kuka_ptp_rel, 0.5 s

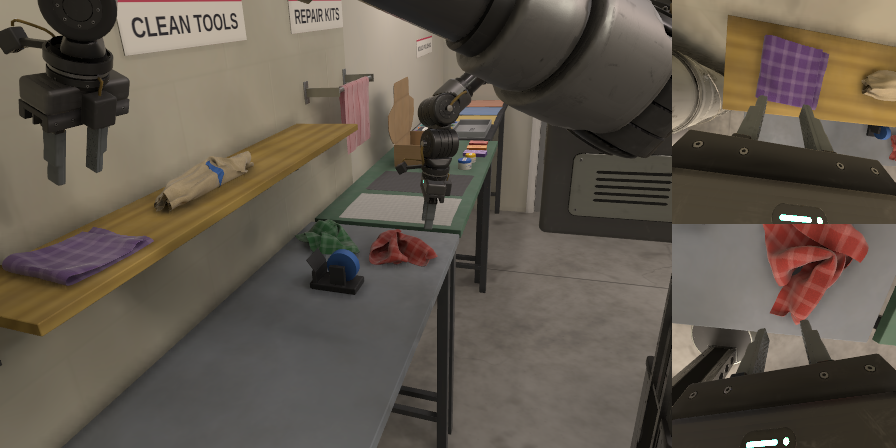R joints 86 66 -122 113 -50 -20 -69, 410 -437 127, 15 1 -99, 34 -94 4, 42. L joints 123 35 -116 81 -68 11 -48, 677 329 487, 41 -4 -91, -8 -100 0, 44. Torso joints 941. Base. Camera 128 759 637, 38 -84 -38, -92 -38 -8

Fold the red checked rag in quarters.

R: PTP_REL {A1 -5.40, A2 -9.98, A3 -2.88, A4 -9.68, A5 2.23, A6 4.90, A7 -10.29}
L: PTP_REL {A1 0.04, A2 0.09, A3 0.03, A4 0.22, A5 -0.01, A6 -0.09, A7 0.11}
